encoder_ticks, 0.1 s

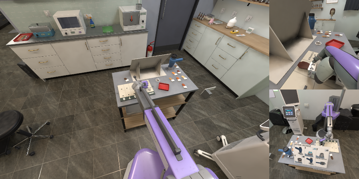R joints -36 76 184 -50 -50 126, 749 370 34, 49 36 -80, 61 -80 1, 8, tips 14 26 122, 16 66 123, 7 33 70, -8 29 64, -17 31 57. Torso joints 663. Base. Head 20 50. Camera 29 199 818, 60 22 -77, 34 -94 0
1641,2915,184,1474,1474,3478,8,14,26,122,16,66,123,7,33,70,-8,29,64,-17,31,57,663,0,0,2048,2275,2617

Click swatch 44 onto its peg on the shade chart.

1641,2913,185,1472,1476,3481,0,20,64,103,24,22,101,7,33,70,-8,29,63,-16,31,58,663,0,0,2048,2274,2617
